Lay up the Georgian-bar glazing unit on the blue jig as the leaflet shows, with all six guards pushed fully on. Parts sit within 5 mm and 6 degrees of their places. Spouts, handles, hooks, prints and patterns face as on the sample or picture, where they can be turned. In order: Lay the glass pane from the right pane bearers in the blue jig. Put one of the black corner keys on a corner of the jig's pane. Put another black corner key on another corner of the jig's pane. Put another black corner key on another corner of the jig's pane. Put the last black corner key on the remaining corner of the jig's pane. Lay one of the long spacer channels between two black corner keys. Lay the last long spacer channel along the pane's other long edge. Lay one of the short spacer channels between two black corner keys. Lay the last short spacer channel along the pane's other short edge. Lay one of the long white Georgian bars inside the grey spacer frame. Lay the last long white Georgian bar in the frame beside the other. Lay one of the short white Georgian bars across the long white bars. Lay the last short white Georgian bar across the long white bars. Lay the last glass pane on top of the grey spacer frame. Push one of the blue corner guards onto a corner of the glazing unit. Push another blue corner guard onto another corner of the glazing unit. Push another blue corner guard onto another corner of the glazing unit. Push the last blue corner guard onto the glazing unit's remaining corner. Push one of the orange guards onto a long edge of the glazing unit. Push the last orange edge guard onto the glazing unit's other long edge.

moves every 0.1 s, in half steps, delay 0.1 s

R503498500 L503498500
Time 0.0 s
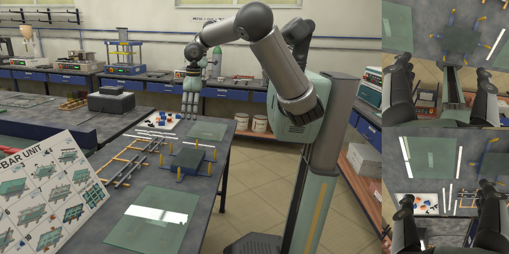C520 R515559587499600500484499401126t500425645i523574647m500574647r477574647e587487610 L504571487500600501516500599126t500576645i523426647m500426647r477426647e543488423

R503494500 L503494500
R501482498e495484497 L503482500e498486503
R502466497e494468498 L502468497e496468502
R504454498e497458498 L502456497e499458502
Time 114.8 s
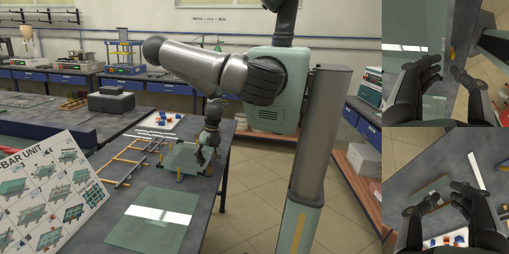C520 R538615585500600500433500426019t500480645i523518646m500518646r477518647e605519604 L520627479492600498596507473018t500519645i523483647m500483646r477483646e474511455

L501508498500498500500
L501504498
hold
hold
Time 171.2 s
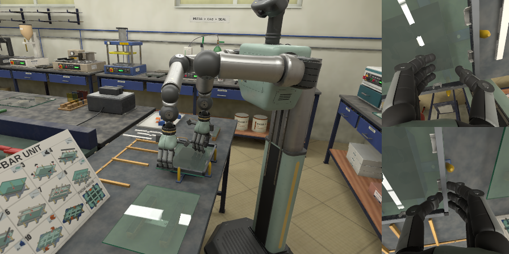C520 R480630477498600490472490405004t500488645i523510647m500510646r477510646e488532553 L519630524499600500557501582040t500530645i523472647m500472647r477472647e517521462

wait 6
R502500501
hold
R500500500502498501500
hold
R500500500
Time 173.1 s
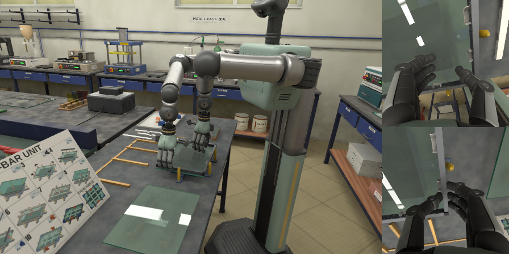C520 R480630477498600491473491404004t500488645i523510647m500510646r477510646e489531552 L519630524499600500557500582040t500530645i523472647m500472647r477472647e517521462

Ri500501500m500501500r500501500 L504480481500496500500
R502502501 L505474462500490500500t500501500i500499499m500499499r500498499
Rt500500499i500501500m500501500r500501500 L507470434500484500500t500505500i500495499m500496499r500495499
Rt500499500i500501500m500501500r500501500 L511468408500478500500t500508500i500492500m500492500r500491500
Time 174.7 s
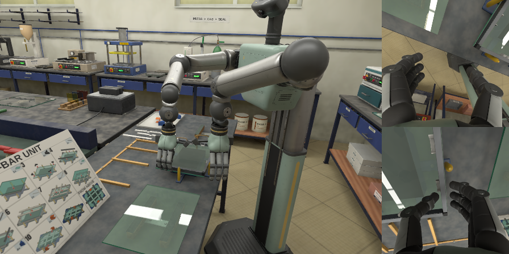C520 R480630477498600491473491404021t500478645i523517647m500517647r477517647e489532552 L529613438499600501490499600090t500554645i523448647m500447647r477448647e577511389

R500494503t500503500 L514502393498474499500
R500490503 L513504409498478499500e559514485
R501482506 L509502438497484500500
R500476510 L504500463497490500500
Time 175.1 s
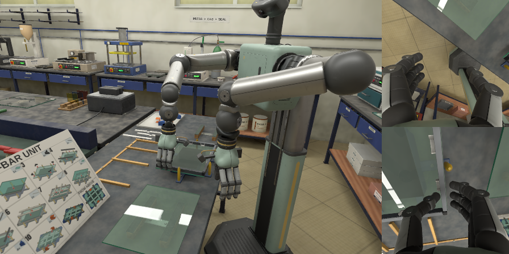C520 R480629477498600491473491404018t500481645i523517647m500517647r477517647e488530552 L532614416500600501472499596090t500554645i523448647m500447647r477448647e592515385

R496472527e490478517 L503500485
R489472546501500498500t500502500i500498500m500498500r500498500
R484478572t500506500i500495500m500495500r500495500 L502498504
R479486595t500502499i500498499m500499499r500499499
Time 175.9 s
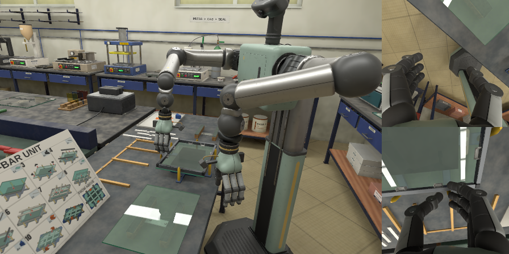C520 R473622505498600493473492404008t500487644i523512646m500513646r477513646e483524578 L532615413500600500469500595090t500554645i523448647m500447647r477448647e593516385

R473502618m500499500r500499500e508494593
R472510622503500500500e513496592
R472508620503500500500t500499500
R472512622504500501500
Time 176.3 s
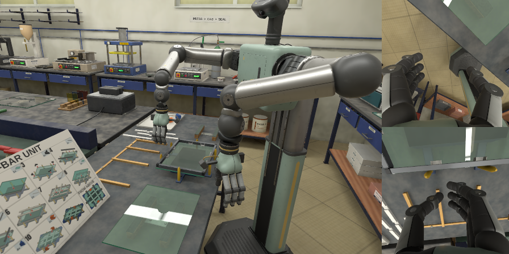C520 R466623531499600494473494404007t500487645i523512646m500512646r477512646e484522600 L532615413500600500469500595090t500554645i523448647m500447647r477448647e593516385

R472514622
R475516619503498500500e528502571
R473518618504500498500e528502564
R473520618e530506558
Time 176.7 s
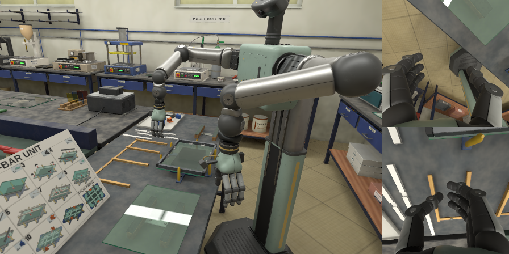C520 R460626557499600497473496404007t500486645i523512646m500512646r477512646e490523619 L532615413500600500469500595090t500554645i523448647m500447647r477448647e593515385

R475522612503500500500e528504551
R477524602
R482526585504500501500
R488522562
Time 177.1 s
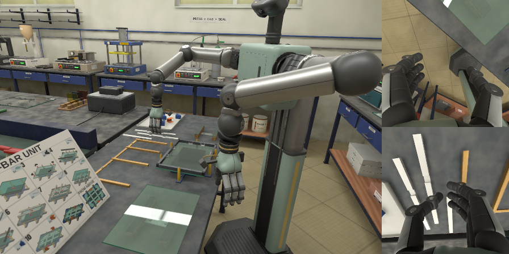C520 R454631581500600498473498404007t500486645i523512646m500512646r477512646e497524632 L532615413500600500469500595090t500554645i523448647m500447647r477448647e593515385

R493514534
R498510513
hold
R502498501
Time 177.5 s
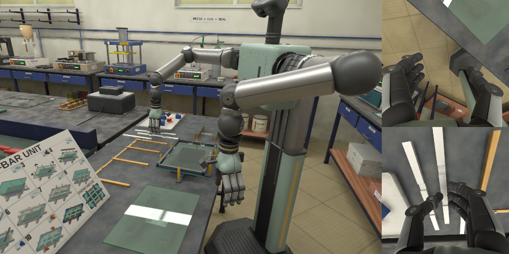C520 R451636591499600500473500404007t500486645i523512646m500512646r477512646e499526634 L532615413500600500469500595090t500554645i523448647m500447647r477448647e593515385

hold
hold
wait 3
R503500500
R504504501
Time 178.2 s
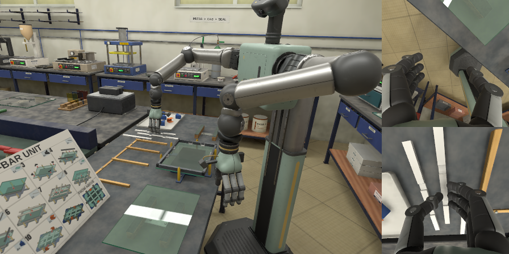C520 R451635591499600500473500404007t500486645i523512646m500512646r477512646e499526634 L532615413500600500469500595090t500554645i523448647m500447647r477448647e593515385

R504508501
R504510501
R503516502
R503520502
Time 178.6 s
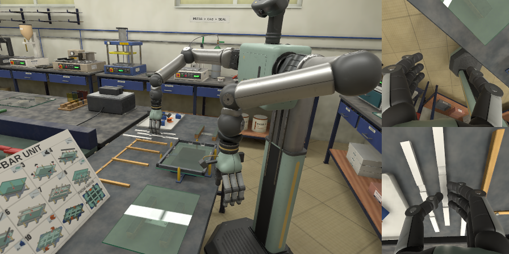C520 R452638590499600500473500404007t500486645i523512646m500512646r477512646e499527634 L532615413500600500469500595090t500554645i523448647m500447647r477448647e593515385

R502516501
R502510501t500501500i500499500m500499500r500499500
Rt500504500i500495500m500496500r500496500
R503500500m500496500
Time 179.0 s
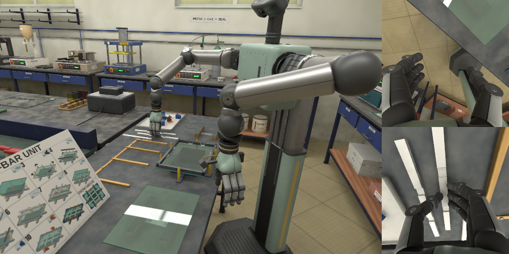C520 R452641591499600500473500404007t500487645i523512646m500511646r477511646e498529633 L532615413500600500469500595090t500554645i523448647m500447647r477448647e593515385

Rt500504500i500498500m500495500r500495500
Rt500505500i500501500m500501500r500501500
Rt500505500
Rt500502499i500498499m500498499r500498499
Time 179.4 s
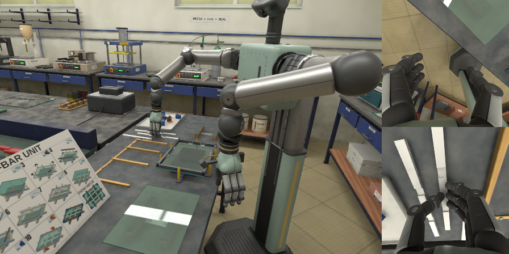C520 R452641590499600500473500404000t500491645i523509647m500509647r477509647e498528633 L532615413500600500469500595090t500554645i523448647m500447647r477448647e593515385

Rt500505497i500495498m500495498r500495498
Rt500509495i500492498m500492498r500492498
Rt500511495i500493498m500493498r500493498
hold
R503498502t500511494
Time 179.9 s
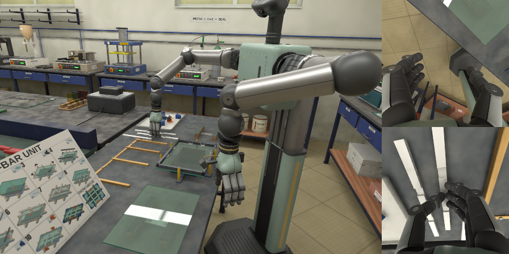C520 R452640590499600500473500404000t500491645i523507646m500507646r477507646e498528633 L532615413500600500469500595090t500554645i523448647m500447647r477448647e593515385

R506494499500498500500
R512484489500492500500
R522472472500484500500
R537464448500474500500
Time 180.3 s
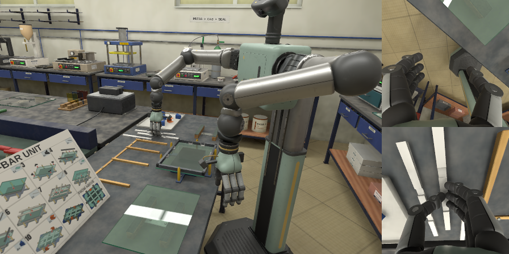C520 R453639589499600500477500403000t500491644i523507647m500507647r477507647e499527634 L532615413500600500469500595090t500554645i523448647m500447647r477448647e593515385

R552458426500464500500e487474481
R563458410500454500500e480474469
R568460404500448500500e476478458
R572460401501446498500e471478450
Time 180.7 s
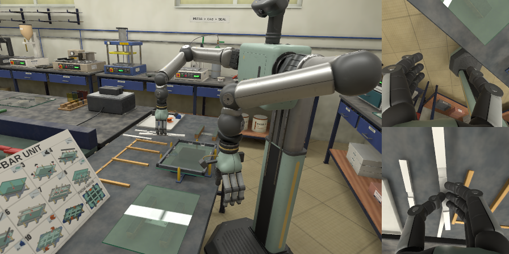C520 R465630572499600500507500400000t500491644i523507647m500507647r477507647e495522628 L532615413500600500469500595090t500554645i523448647m500447647r477448647e593516385

R570458400500448497500e467474435
R573462400500446497500e467476423
R570466400500448500500e468480421
R573474400500448500500e470486408
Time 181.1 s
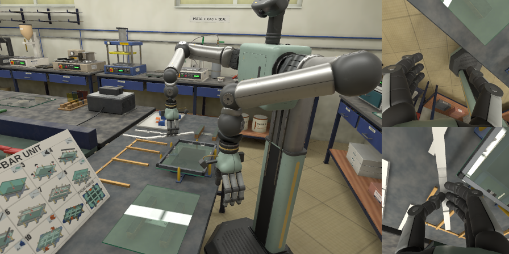C520 R480622550499600500546500411000t500491644i523507647m500507647r477507647e488517613 L532615413500600500469500595090t500554645i523448647m500447647r477448647e593515385

R573482400498446499500e474488401
R572492401498446499500e481494389
R573496397500446500500
R573504400500446500500
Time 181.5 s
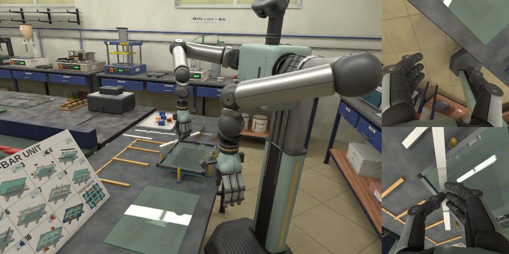C520 R496619528499600500578501437000t500491644i523507647m500507647r477507647e484515588 L532615413500600500469500595090t500554645i523448647m500447647r477448647e593515385

R567512408498450499500
R554516428498460499500
R542516447498470499500e510510426
R524512470498484499500
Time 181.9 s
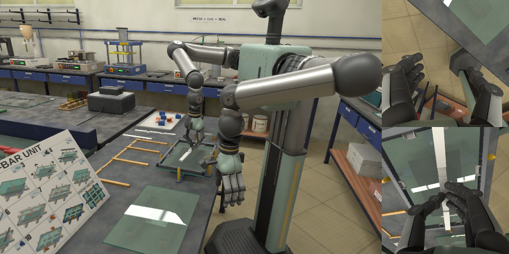C520 R508621510499600500593501464000t500491644i523507647m500507647r477507647e484517571 L532615412500600500469500595090t500554645i523448647m500447647r477448647e593515385

R510506490500492500500
R504504501
hold
hold
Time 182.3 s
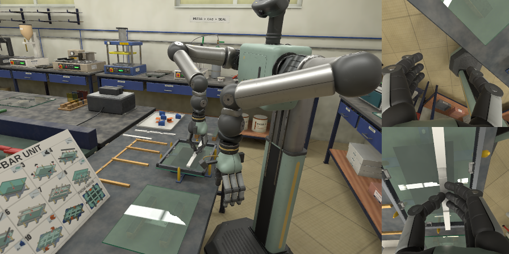C520 R512623506500600500596501473000t500491644i523507647m500507647r477507647e485518565 L532615413500600500469500595090t500554645i523448647m500447647r477448647e593515385

R502498501
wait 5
R500498503
R499498504
hold
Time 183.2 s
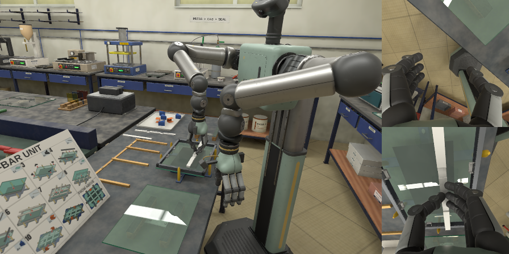C520 R512623506500600500596500472000t500491644i523507647m500507647r477507647e485518565 L532615413500600500469500595090t500554645i523448647m500447647r477448647e593515385

hold
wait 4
R502502504497500500500
R502506504
R502512504498500499500
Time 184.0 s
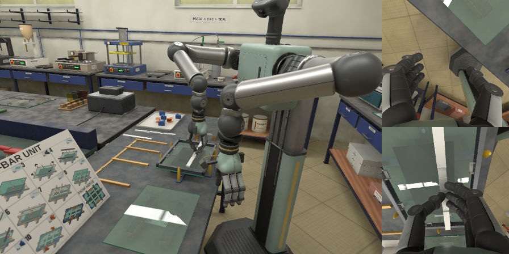C520 R512624506500600499596500472000t500491644i523507647m500507647r477507647e485518566 L532615413500600500469500595090t500554645i523448647m500447647r477448647e593515385

R500514503
R500514503
R500512503
R502508504
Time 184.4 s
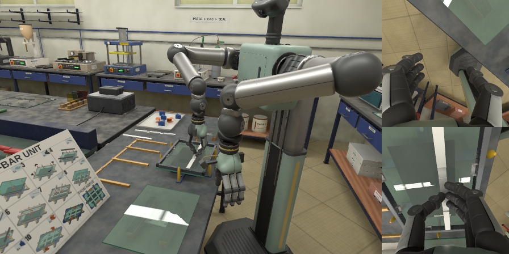C520 R511627506500600499596500472000t500491644i523507647m500507647r477507647e485521566 L532615413500600500469500595090t500554645i523448647m500447647r477448647e593515385

R503504502
R502502501
hold
hold
hold
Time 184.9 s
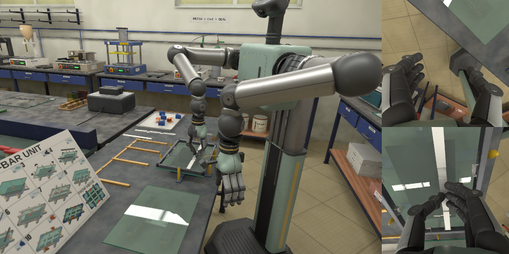C520 R512628506500600499596500472000t500491644i523507646m500507647r477507647e485522566 L532615413500600500469500595090t500554645i523448647m500447647r477448647e593515385

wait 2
R500498503t500510496i500495498m500495498r500495498
Rt500503498i500500499m500500499r500500499
R503496502t500496500i500505500m500505500r500505500
R503496502t500493500i500507500m500507500r500507500
Rt500492501
Rt500495501
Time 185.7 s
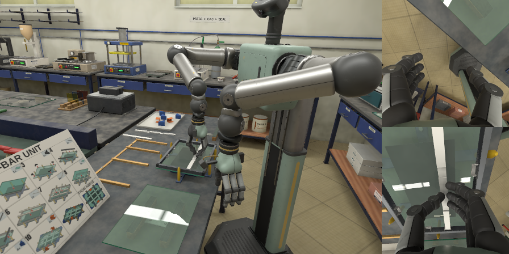C520 R512628506500600499596500472007t500487644i523512646m500512646r477512646e485521566 L532615413500600500469500595090t500554645i523448647m500447647r477448647e593515385

R500496503m500501500r500501500
R500490503
R499482504
R497476508500502500500
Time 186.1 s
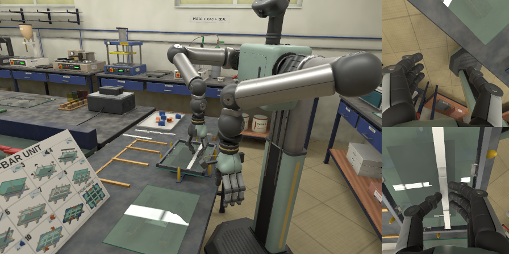C520 R512626506500600499596500472012t500484645i523514646m500514646r477514647e485520566 L532615413500600500469500595090t500554645i523448647m500447647r477448647e593515385

R489474522500510500500
R478474541500518500500t500502500i500499500m500499500r500498500
R461480566500526500500t500502499r500499500
R447488585500534500500t500506498i500497499m500497499r500497499e495486597
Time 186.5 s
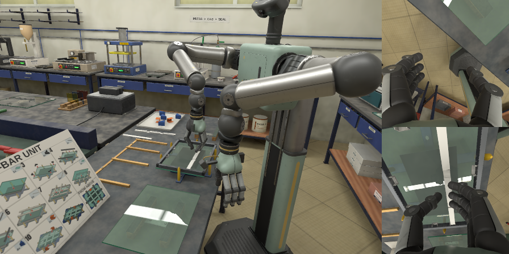C520 R508621512500600499593500463011t500485645i523514646m500514646r477513647e483517577 L532615413500600500469500595090t500554645i523448647m500447647r477448647e593515385

R438494598500542500500t500502500i500498500m500498500r500499500e501490613
R436498604500544500500t500503499r500498499e510498615
R435502606500544500500t500499501r500500501e517502618
R436506604500544500500e524506608
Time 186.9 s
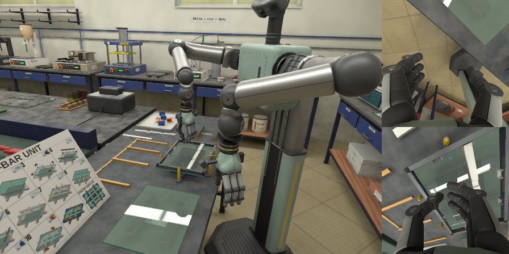C520 R493620534500600499577499436006t500488644i523512646m500512646r477511646e485516603 L532615413500600500469500595090t500554645i523448647m500447647r477448647e593515385

R433508605501546498500e530508597
R433510605503546500500e531510591
R432512606502546501500e536510584
R434514608502544501500e535510571
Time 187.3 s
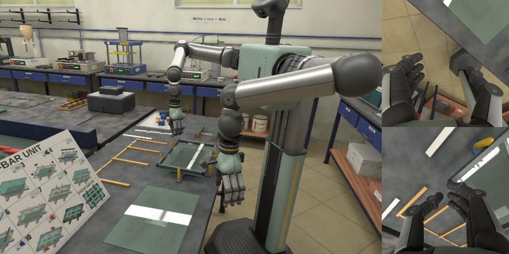C520 R480622553500600499555499416007t500487645i523512646m500512646r477512647e491517619 L532615413500600500469500595090t500554645i523448647m500447647r477448647e593515385

R435516606500544500500e535512561
R435516603500544500500
R435522603502544501500
R437522600502544501500
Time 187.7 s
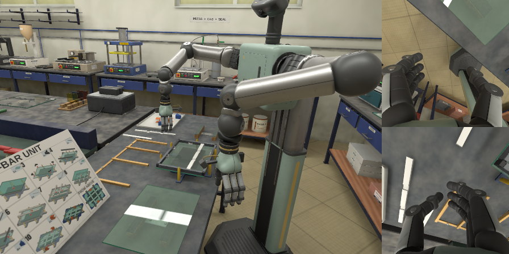C520 R465626576500600498523498403007t500487645i523512646m500512646r477512647e499520634 L532615413500600500469500595090t500554645i523448647m500447647r477448647e593515385

R437526600502544501500
R443526592502540501500
R454526575502532501500e498510496
R468522553500522503500
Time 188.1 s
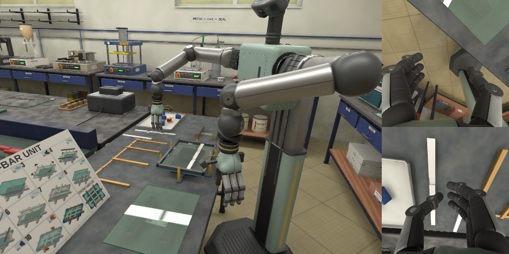C520 R450632600500600499488499401007t500487645i523512646m500512646r477512647e502524639 L532615413500600500469500595090t500554645i523448647m500447647r477448647e593515385

R481514531500512503500
R494510515500506500500
hold
R501500498
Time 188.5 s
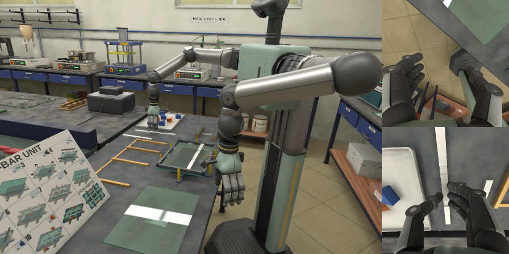C520 R446636606500600499480499402007t500487645i523512646m500511646r477512647e502526638 L532615413500600500469500595090t500554645i523448647m500447647r477448647e593515385

R501498498
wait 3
R503498500
R502498497
hold
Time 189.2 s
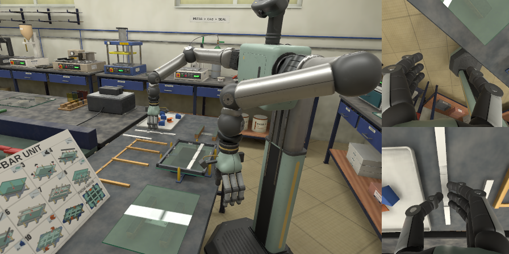C520 R446636605500600499480499402007t500487645i523512646m500511646r477512647e502526638 L532615413500600500469500595090t500554645i523448647m500447647r477448647e593515385

R503498500
hold
hold
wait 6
R503504500502500501500
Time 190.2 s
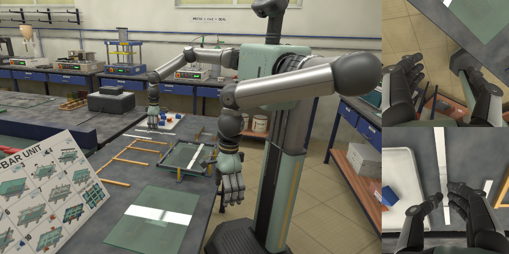C520 R446636605500600499480499402007t500487645i523512646m500511646r477512647e502526638 L532615413500600500469500595090t500554645i523448647m500447647r477448647e593515385

R503510500
R503516500
R503520500
R503516500
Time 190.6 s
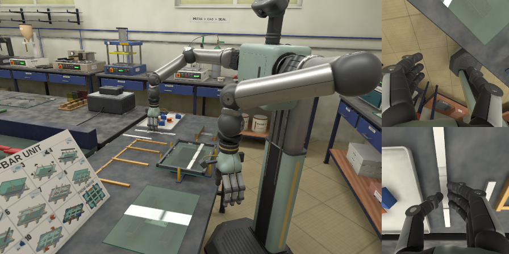C520 R446639605500600500480500402007t500487645i523512646m500511646r477512647e501527637 L532615413500600500469500595090t500554645i523448647m500447647r477448647e593515385

R500510500t500502500i500499500m500499500r500497499
Rt500505500i500495500m500495500r500494499
Rr500494500
Rt500505500i500495500m500495500r500495500
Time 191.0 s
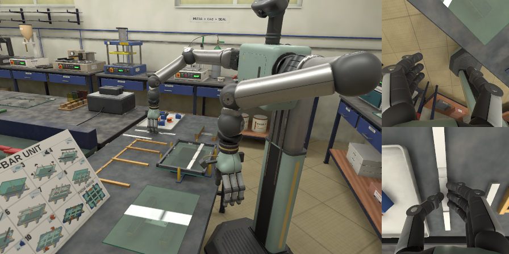C520 R446640605499600500480500402001t500489645i523509647m500508647r477508647e501528637 L532615413500600500469500595090t500554645i523448647m500447647r477448647e593515385

Rt500501500i500499500m500499500r500499500
Rt500505498i500498499m500498499r500497499
R503502502t500510496i500496498m500495498r500495498
Rt500513494i500494497m500494497r500493497
hold
R504498501501500498500
R504492498
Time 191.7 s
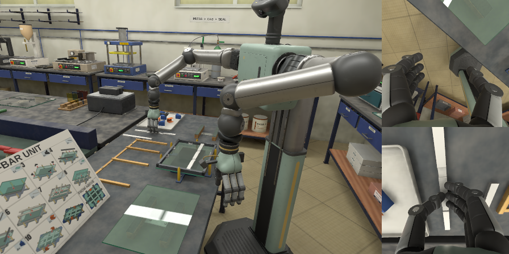C520 R446640605499600500480500402000t500491645i523507646m500507646r477507647e501528637 L532615413500600500469500595090t500554645i523448647m500447647r477448647e593515385

R510482485500494500500
R520472468500484500500
R534464441500472500500
R543460418500464500500e489478485
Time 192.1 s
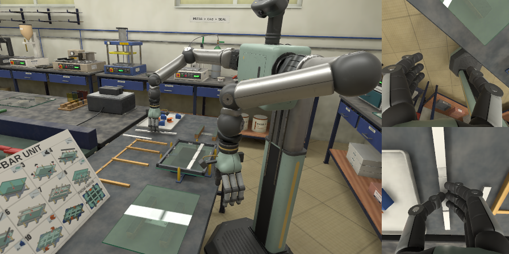C520 R449636600500600500488500401000t500491645i523507646m500507646r477507647e501525637 L532615413500600500469500595090t500554645i523448647m500447647r477448647e593515385

R551462399500456500500e479472471
R556464390500452500500
R560466388498450499500
R560468388500448497500
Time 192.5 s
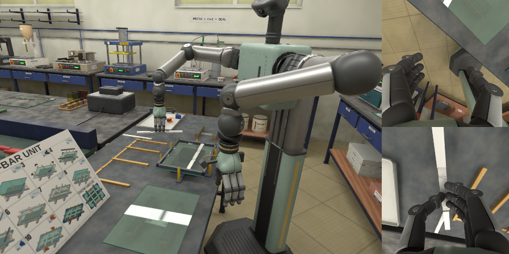C520 R458629581499600500517501401000t500491645i523507646m500507646r477507647e498521632 L532615413500600500469500595090t500554645i523448647m500447647r477448647e593515385

R560468388501448498500e462480429
R561468386500448500500e463476420
R558472389498450499500e467480418
R561474386498448499500e469482405
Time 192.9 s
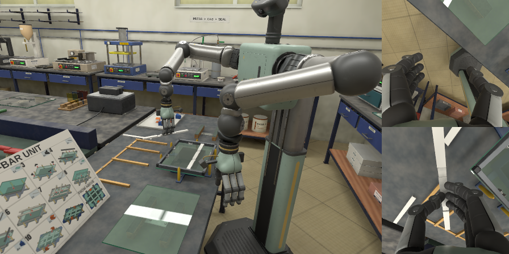C520 R473622553499600501558501418000t500491645i523507646m500507646r477507647e489516614 L532615413500600500469500595090t500554645i523448647m500447647r477448647e593515385

R558482389498450499500e473486396
R560490388498448499500
R557500391498450499500
R555508397500452500500
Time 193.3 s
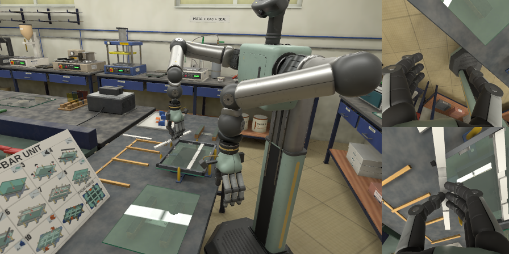C520 R486619528500600500584500446000t500491645i523507646m500507646r477507647e484514591 L532615413500600500469500595090t500554645i523448647m500447647r477448647e593515385

R547514416500462500500
R534514441498472499500
R520512465498482499500e502506460
R509508487e501498481
